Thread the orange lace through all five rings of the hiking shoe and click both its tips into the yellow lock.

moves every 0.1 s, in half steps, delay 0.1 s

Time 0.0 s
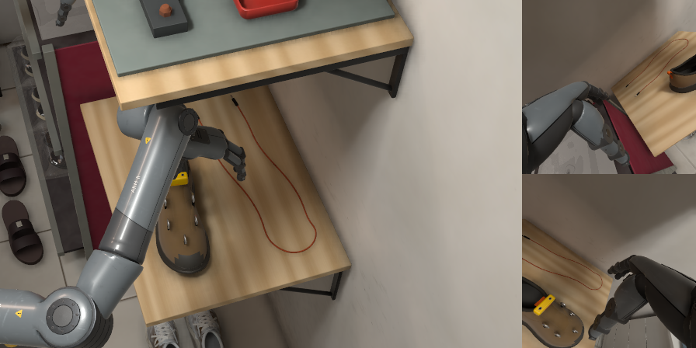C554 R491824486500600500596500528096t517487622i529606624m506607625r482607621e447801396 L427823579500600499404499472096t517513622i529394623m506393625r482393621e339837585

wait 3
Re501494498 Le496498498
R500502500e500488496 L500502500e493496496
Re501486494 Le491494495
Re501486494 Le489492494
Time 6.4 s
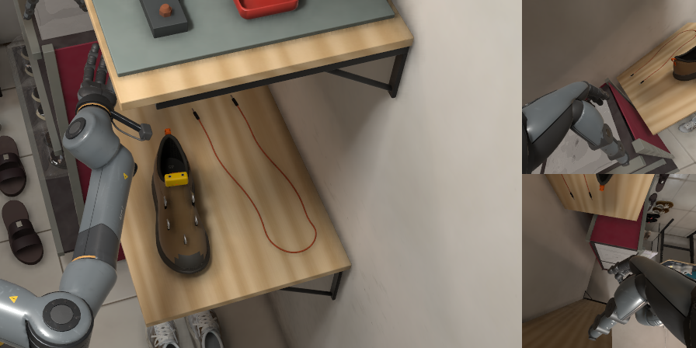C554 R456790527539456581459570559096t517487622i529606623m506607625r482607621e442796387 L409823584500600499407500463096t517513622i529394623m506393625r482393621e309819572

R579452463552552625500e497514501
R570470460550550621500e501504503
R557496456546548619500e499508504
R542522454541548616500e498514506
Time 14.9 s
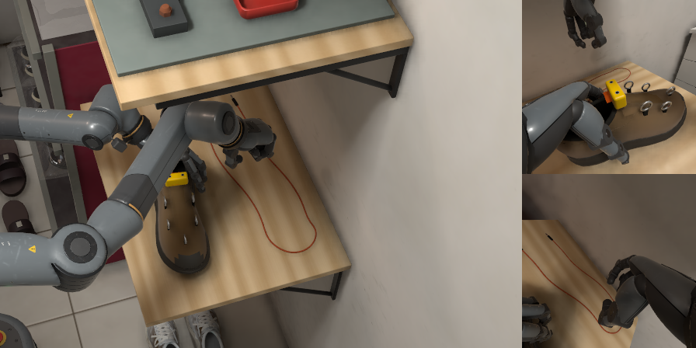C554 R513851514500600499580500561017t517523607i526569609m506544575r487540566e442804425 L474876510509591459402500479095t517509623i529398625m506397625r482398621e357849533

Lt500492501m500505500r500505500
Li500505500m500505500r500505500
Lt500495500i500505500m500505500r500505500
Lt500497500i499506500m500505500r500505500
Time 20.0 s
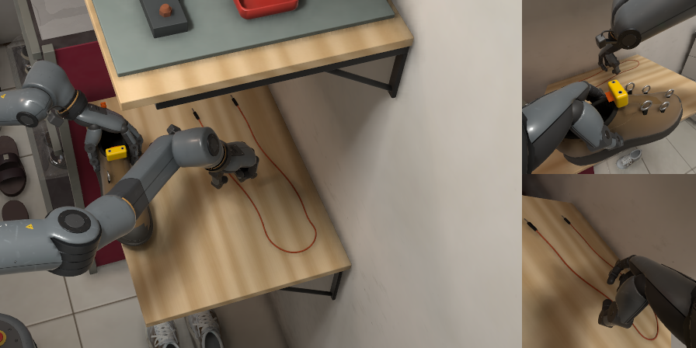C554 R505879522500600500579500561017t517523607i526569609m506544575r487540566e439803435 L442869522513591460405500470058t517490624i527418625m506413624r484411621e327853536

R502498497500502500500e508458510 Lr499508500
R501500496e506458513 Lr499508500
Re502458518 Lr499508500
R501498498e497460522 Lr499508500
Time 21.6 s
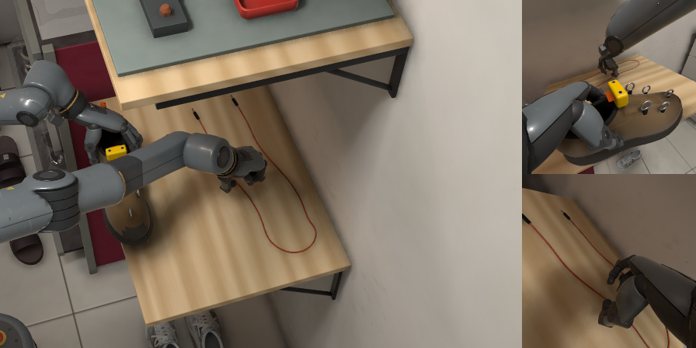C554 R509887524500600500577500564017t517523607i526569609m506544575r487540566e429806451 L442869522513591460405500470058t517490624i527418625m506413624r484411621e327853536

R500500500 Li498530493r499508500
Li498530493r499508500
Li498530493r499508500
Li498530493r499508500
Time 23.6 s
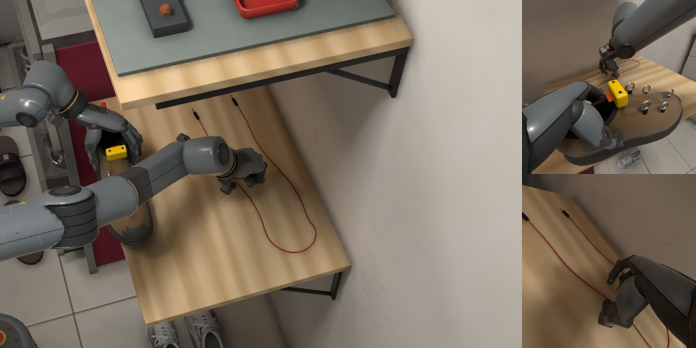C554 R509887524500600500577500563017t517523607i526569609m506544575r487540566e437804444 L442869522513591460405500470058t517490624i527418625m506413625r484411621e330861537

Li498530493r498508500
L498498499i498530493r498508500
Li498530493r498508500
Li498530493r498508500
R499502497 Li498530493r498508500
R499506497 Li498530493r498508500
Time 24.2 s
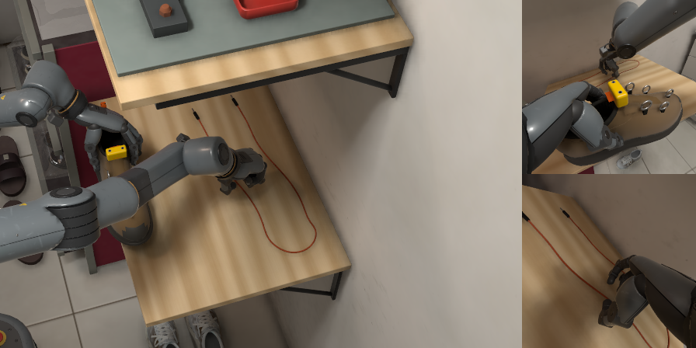C554 R509887524500600500577500563017t517523607i526569609m506544575r487540566e437804443 L442869522513591460405500470058t517490624i527418625m506413625r484411621e329861537

R498508499 Li498530493r498508500
R498508499 Li498530493r498508500
R498508499 Li498530493r498508500
R497508501 Li498530493r498508500
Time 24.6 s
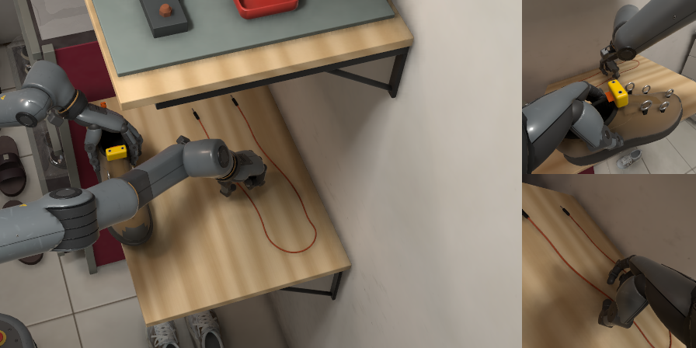C554 R509889524500600500577500563017t517523607i526569609m506544575r487540566e437806444 L442869522513591460405500470058t517490624i527418625m506413625r484411621e329861537

R499508502 Li498530493r498508500
R500508500 Li498530493r498508500
R498508499 Li498530493r498508500
R498508499 Li498530493r498508500
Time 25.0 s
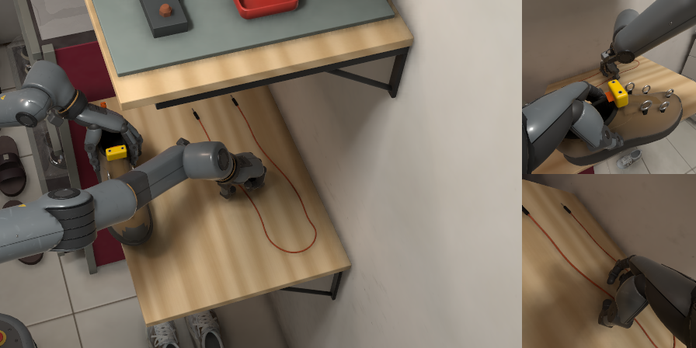C554 R509891524500600500577500563017t517523607i526569609m506544575r487540566e435808445 L442869522513591460405500470058t517490624i527418625m506413625r484411621e329861537

R500508500 Li498530493r498508500
R499508502 Li498530493r498508500
R498498499 Li498530493r498508500
R498498499 Li498530493r498508500
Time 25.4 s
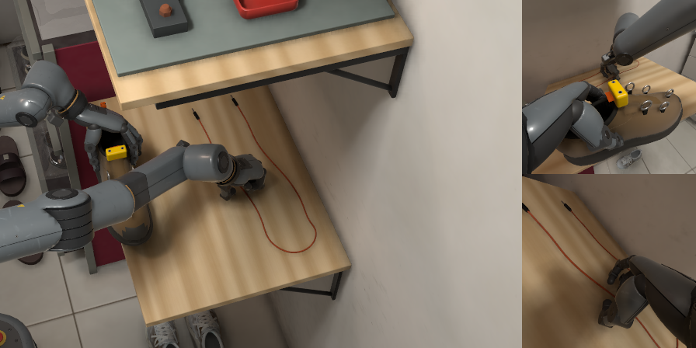C554 R509892524500600501577500563017t517523607i526569608m506544575r487540566e435809446 L442869522513591460405500470058t517490624i527418625m506413625r484411621e329861537

Ri500500501 Li498530493r498508500
Li498530493r498508500
Li498530493r498508500
Li498530493r498507500
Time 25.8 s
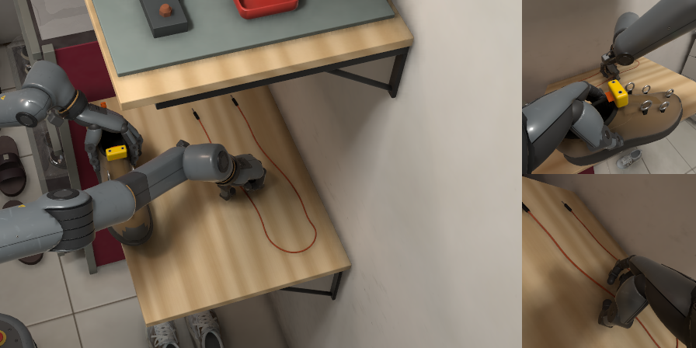C554 R509892524500600500577500563017t517523607i526569609m506544575r487540566e435809446 L442869522513591460405500470058t517490624i527418625m506413625r484411621e329861537

Rt500501500i500499500 Li498530493r498507500
Rt500505500i500495500 Li498530493r498508500
Li498530493r498508500
Ri500495500 Li498530493r498508500
Rt500502500i500495500 Li498530493r498507500
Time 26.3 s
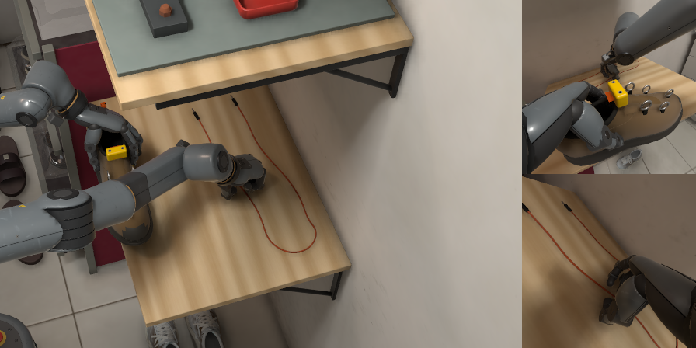C554 R509892524500600500577500563010t517528608i526564609m506544575r487540566e435809446 L442869522513591460405500470058t517490624i527418625m506413625r484411621e329861537

Rt500502500i500495500 Li498530493r498507500
Rt500502500i500495500 Li498530493r498507500
Rt500503500i500495500 Li498530493r498508500
Rt500503500i500495500 Li498530493r498508500
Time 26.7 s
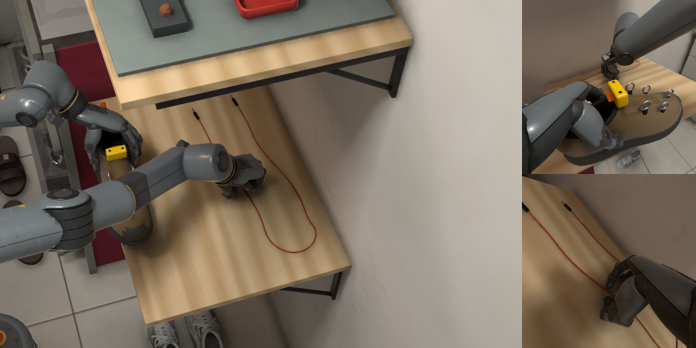C554 R509892524500600500577500563005t517530608i525558609m506544575r487540566e435809446 L442869522513591460405500470058t517490624i527418625m506413625r484411621e329861537

Rt500503500i500495500 Li498530493r498507500
Rt500504500i500495500 Li498530493r498507500
R500502500t500504500i500495500 Li498530493r498507500
Rt500504500i500495500 Li498530493r497507500
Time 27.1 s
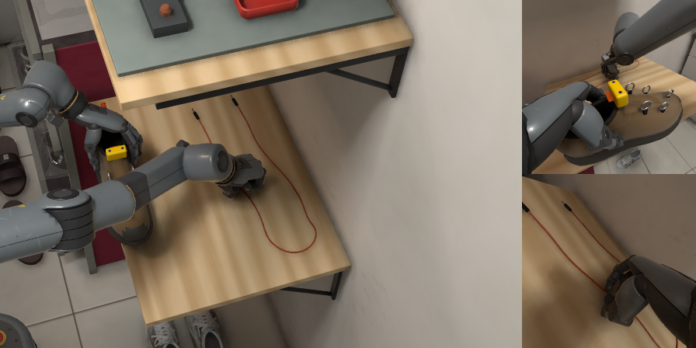C554 R509892524500600500577500563000t518534608i524552609m506544575r487540566e435809446 L442869522513591460405500470058t517490624i527418625m506413625r484411621e329861537

R498504499t500504500i500495499 Li498530493r497507500
Rt500504500 Li498530493r497507500
R498502499497498501500t500504500 Li498530493r497507500
Rt500501500i500499499 Li498530493r497507500
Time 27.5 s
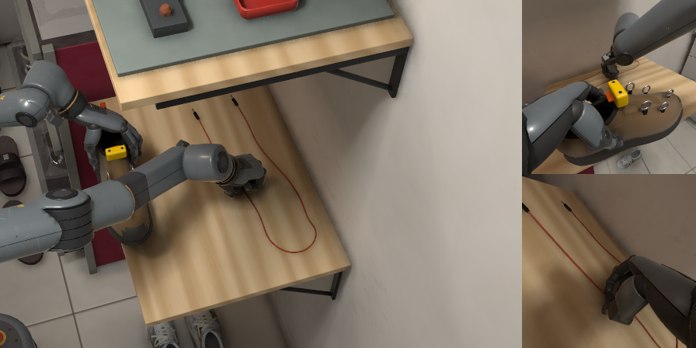C554 R509892524500600500577500564000t518537608i524549609m506544575r487540566e434809447 L442869522513591460405500470058t517490624i527418625m506413625r484411621e329861537

R500504500500500500500t500502499i500496498 Li498530493r497507500
Rt500505497i499494496m500500497r500500497 Li498530493r497507500
R498502499t501508496i500492494 Li498530493r497507500
Rm500500497r500500497 Li498530493r497507500
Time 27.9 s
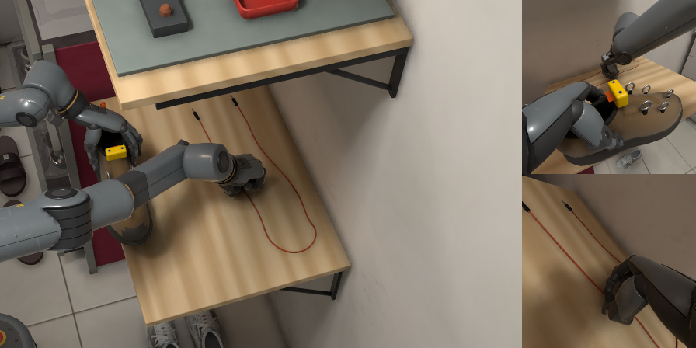C554 R509892524500600500577500564000t518537607i524549609m506544573r487540564e434809446 L442869522513591460405500470058t517490624i527418625m506413625r484411621e329861537

Rm500500497r500500497 Li498530493r497507500
Rm500500497r500500497 Li498530493r497507500
Rm500500497 Li498530493r497507500
Rm500500497r500500497 Li498530493r497507500
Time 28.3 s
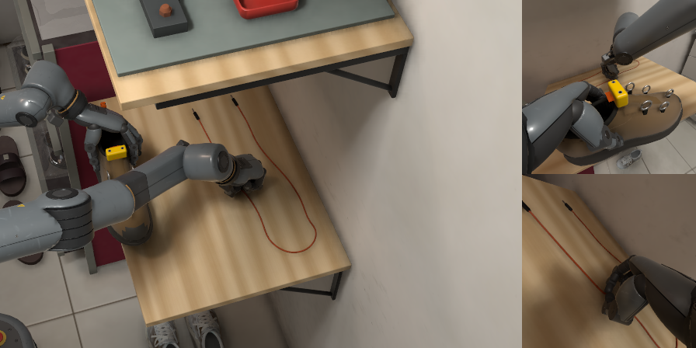C554 R509892524500600500577500564000t518537607i524549609m506544569r487540561e434809446 L442869522513591460405500470058t517490624i527418625m506413625r484411621e329861537

Rm500500497 Li498530493r497507500
Rm500500497r500501497 Li499530493r497507500
R499502502m500500497e495516497 Li499530493r497507500
Rm500500497e494524494 Li499530493r497507500
R497502501m500501498r500501499e494524494 Li499530493r497507500
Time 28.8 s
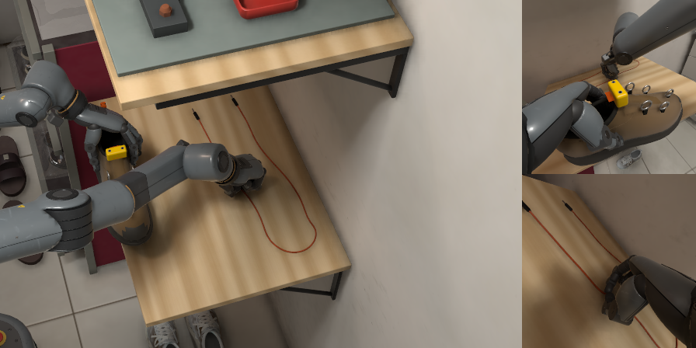C554 R509892524500600500577500564000t518537607i524549609m506544565r487541558e434812446 L442869522513591460405500470058t517490624i527418625m506413625r484411621e330861537

Re493522496 Li499530493r497507500
R497500501r500501499e494520498 Li499530493r497507500
Rr500501499e496514499 Li499530493r497507500
Li499530493r497507500
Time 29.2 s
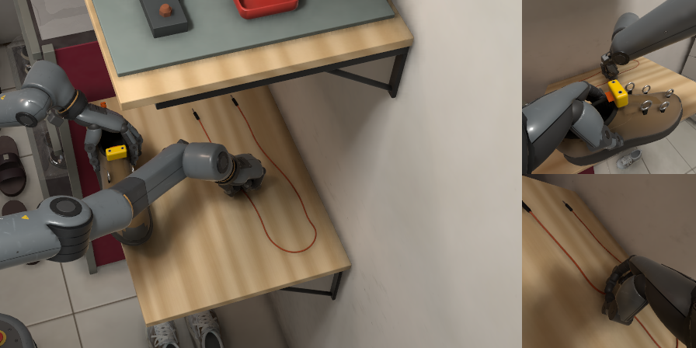C554 R509892524500600500577500563000t518537607i524549609m506545563r487542557e433816445 L442869522513591460405500470058t517490624i527418625m506413625r484411621e329861537

Li499530493r497507500
Li499530493r497507500
Li499530493r497507500
Li499530493r497507500
Li499530493r497507500
R500498500 Li499530493r497507500
R500496500 Li499530493r497507500e497492522
Li499530493r497507500e494478553
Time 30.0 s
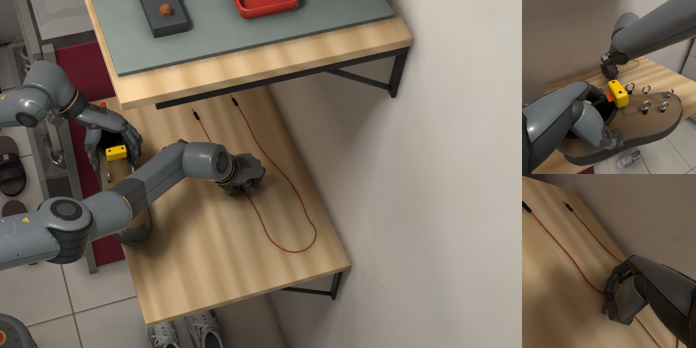C554 R509892524500600500577500563000t518537607i524549609m506545563r486543556e433816445 L442869522513591460405500470058t517490624i527418625m506413625r484411621e329860539

Li499529493r497507500e493466569
Li499530493r497507500e494460570
Li499529493r497507500e497456567
Li499529493r497507500e499454564
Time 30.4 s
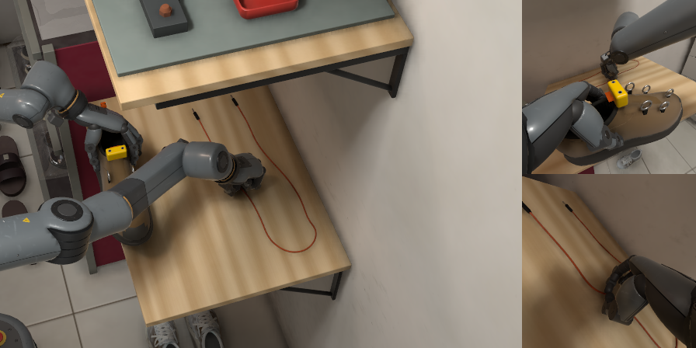C554 R509891524500600500577500563000t518537607i524549609m506545563r486543556e433816445 L442869522513591460405500470058t517490624i527418625m506413625r484411621e328852554

Li499529493r497507500e501450560
Li499529493r497507500e504448555
R498494499 Li499529493r497507500e503464535
R498486496502500501500 L498494499499500497500i499529494r496507500
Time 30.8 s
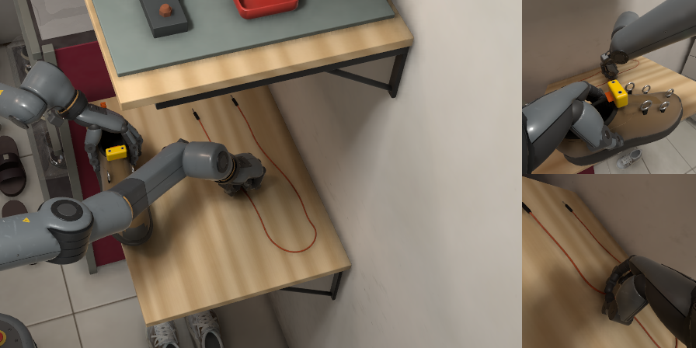C554 R509891524500600500577500563000t518537607i524549609m506545563r486543556e433815444 L442870522512591460405500470058t517490624i527418625m506414625r484411621e329842565

R498474492506502502500 L501492491501500496500i499529494r496507500
R498464489509504504500 L503490488500500493500i499529493r496507500
R497454483514506504500 L505490482502500489500i499529493r496507500
R496442481517508504500 L504488476503498485500i499529493r496507500
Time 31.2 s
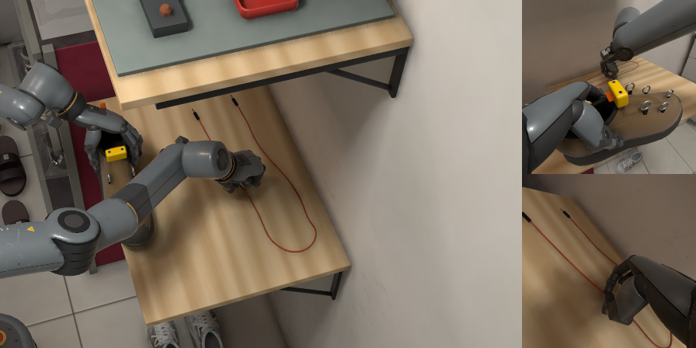C554 R509885523499600505578498562000t518537607i524549609m506545563r486543556e439813433 L443868520516591461405504470058t517490624i527418625m506414625r484411621e328844563

R495432475522508507500 L506486468502498482500i499529494r496507500
R492424473525510509500 L507484464503500481500i499529494r496507500
R492416468529512510500 L510480459505500477500i499529494r496507500
R490414467532514509500e509484413 L510480456507498476500i499529493r496507500
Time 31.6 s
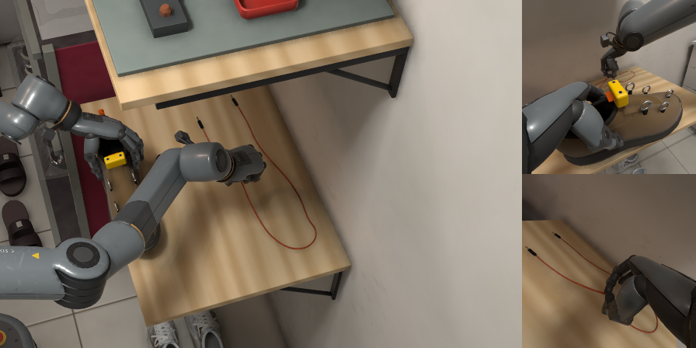C554 R508869518495597522583492555000t518537607i524549609m506545563r486543556e444810414 L445866513528589464406517469058t517490624i527418625m506414625r484411621e327849557

R491412466534514510500 L511480454505498474500i499529493r496507500
R491410466534514510500 L511480454506498473500i499529494r496507500
R490412467534514510500 L510482456505498474500i499529494r496507501e494526455
R490412467531514511500 L509482461505498474500i499529494r496507500e493524457
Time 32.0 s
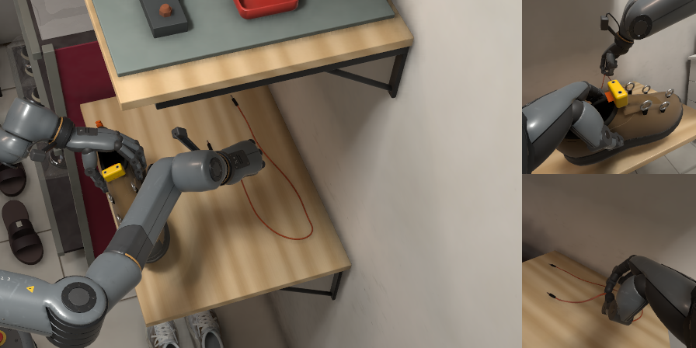C554 R506849511493588546589485543000t518537607i524549609m506545563r486543556e443808397 L448862504545584469412536469058t517490624i527418625m506414625r484411621e326856547

R492412468531514511500 L508484467505498474500i499529494r496507500e488522453
R491414470534512510500 L505486470507498476500i499529494r496507500e485522450
R492412468535514509500 L505488474507496476500i499529494r496507500e482520447
R490414467532514509500 L502490479507496476500i499529494r496507500
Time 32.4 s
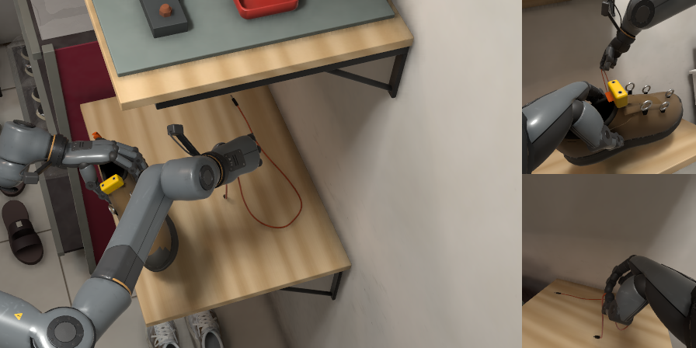C554 R504829505492573567594483529000t518537607i524549609m506545563r486543556e440807385 L451859497560575474421553470058t517490624i527418625m506414625r484411621e324861537

R491412470532514509500 L500492486505494477500i499529494r496507500
R491412470532514509500 L499496490505494477500i499529494r496507500
R491414470534514510500 L500496493507494478500i499529494r496507500
R491414470535514509500 L499496494507494478500i499529494r496507500e479506445
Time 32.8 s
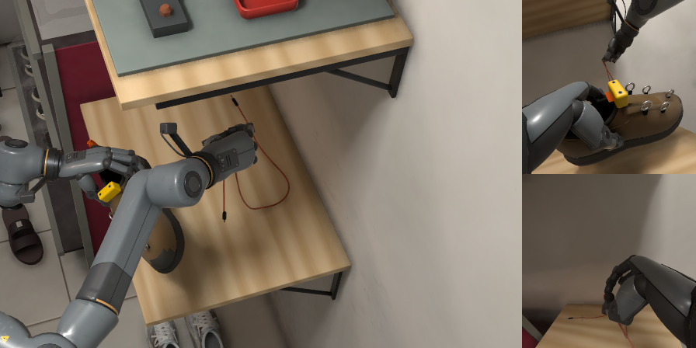C554 R503809498496554584598484515000t518537607i524549609m506545563r486543556e436809377 L452858494573565481432567470058t517490624i527418625m506414625r484411621e318864523

R491416470533514508500 L501496496507492478500i499528494r496507500e485502468
R490416472532514509500 L501498496507494478500i499528494r496507500e497500501
R489418473531512508500 L503498495507494478500i499528494r496507500
R488424475529512507500 L510496499504494479500i499528494r496507500
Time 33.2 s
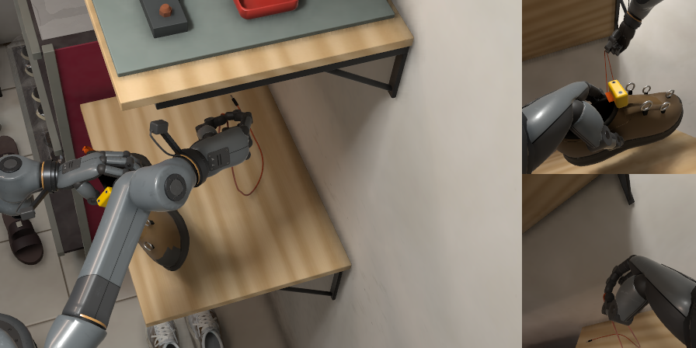C554 R501790492503532595599489501000t518537607i524549609m506545563r486543556e433813374 L453857493583554489445578471058t517490624i527418625m506414625r484412621e317864521

R485434476526512508500 L518494502502494482500i499528494r496507500
R482444476524510507500 L524494504501494484500i499528494r496507500
R479452477521508504500 L532496506500494486500i499528494r496507500
R477460477518508505500 L541496508499496487500i499528494r496507500
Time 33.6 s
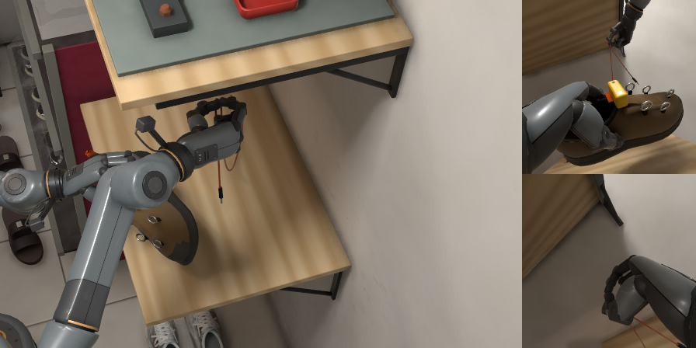C554 R498776486509513599599495491000t518537607i524549609m506545563r486543556e431819374 L457857494590544494456585470058t517490624i527418625m506414625r484412621e325864527

R475472479514506504500e488512492 L546494511498496489500i499528494r496507500
R476482482511504502500 L547492512498494492500i499528494r496507500
R480486480509502501500 L546490511498494492500i499528494r496507500
R485492476508502503500 L539490509498496492500i499528494r496507500
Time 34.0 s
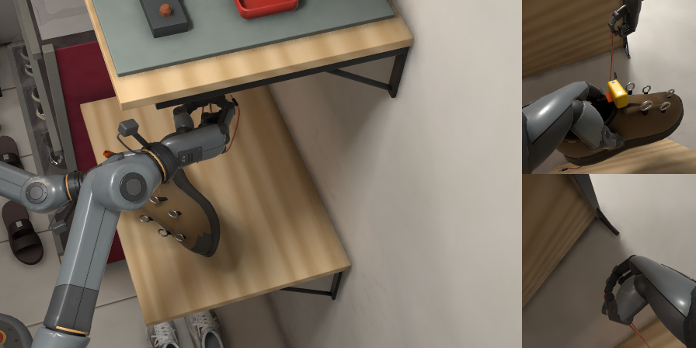C554 R493770482513504599599498487000t518537607i524549609m506545563r486543556e428822372 L468856496593538497464587468058t517491624i527418625m506414625r484412621e336863529

R489496473506502502500 L532488509499496490500i499528494r495507500
R494500472 L526484508500496488500i499528494r495507500
R500502471502500501500 L517480504503496488500i499528494r495507500
R504504472 L511478502504498486500i499528494r495507500
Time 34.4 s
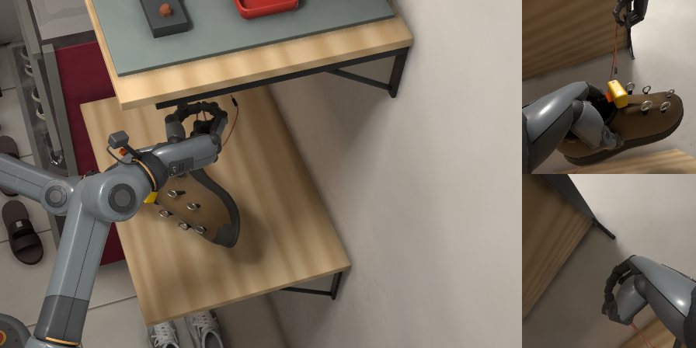C554 R491769476514501599599500486000t518537607i524549609m506545563r486543556e424823368 L475853498595531500471590467058t517491624i527418625m506414625r484412621e344862530

R507506476 L506476502505498484500i499528494r495507500
R508506477 L505476503507496486500i499528494r495507500
R506504480 L503476502507498486500i499528494r495507500
R504504483 L503476499504498486500i499528494r495507500
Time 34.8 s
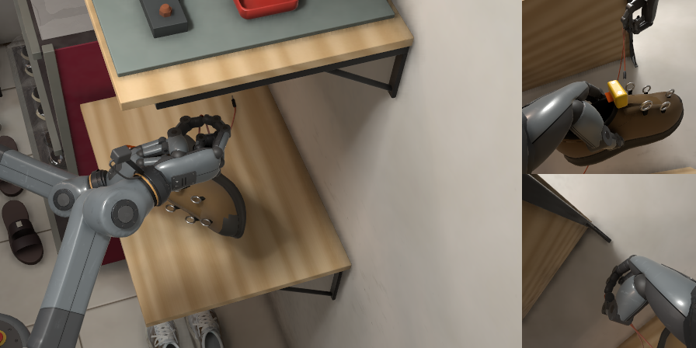C554 R493771470514500599599500486000t518537607i524549609m506545563r486543556e421822364 L477848499598521504481594471058t517491624i527418625m506414625r484412621e348860532

R501502491 L503480499504498486500i499528494r495507500
R502500494501502498500 L502484501505498489500i499528494r495507500
L501486503503498492500i499528494r495507500
R498500499 L501492503502500494500i499528494r495507500
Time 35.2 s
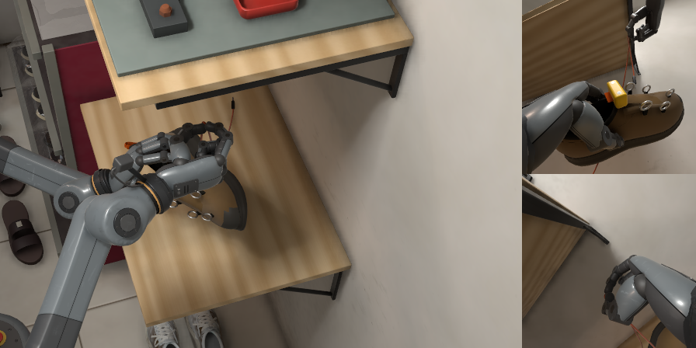C554 R494771468515500599599500485000t518537607i524549609m506545563r486543556e420823364 L478844499599513506489596475058t517491624i527418625m506414625r484412621e351859533

R498500499 L500492500i499528494r495507500
L498496499501500498500i499528494r495507500
Li499528494r495507500
Li499528494r495507500
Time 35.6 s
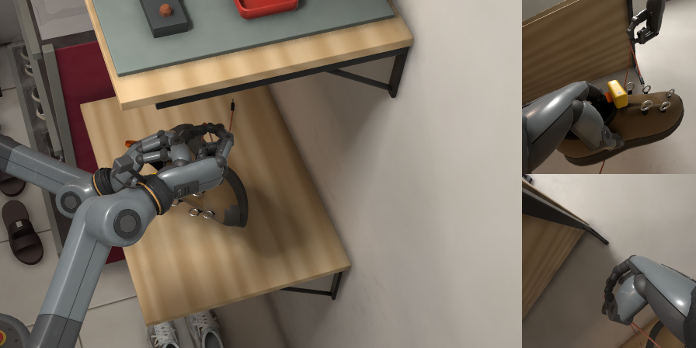C554 R494772468515500599599500485000t518537607i524549609m506545563r486543556e420823364 L478844499599511506491597476058t517491624i527418625m506414625r484412621e351859534

Li499528494r495507500
Li499528494r495507500
R497498501 Li499528494r495507500
L497496501i499528494r495507500
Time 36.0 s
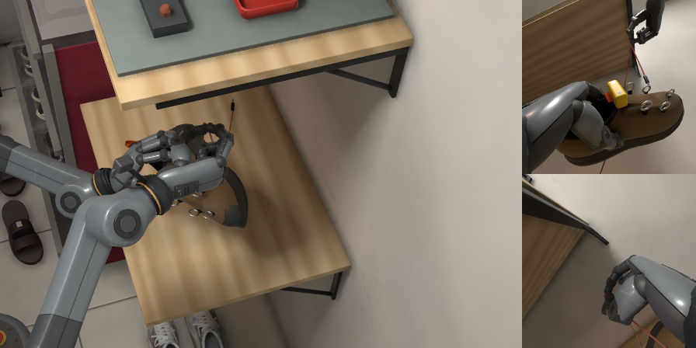C554 R494772468515500599599500485000t518537607i524549609m506545563r486543556e420823364 L478844499599511506491597476058t517491624i527418625m506414625r484412621e351859534

R496498499 Li499528494r495507500
Li499528494r495507500
L498496499i499528494r495507500
Li499528494r495507500
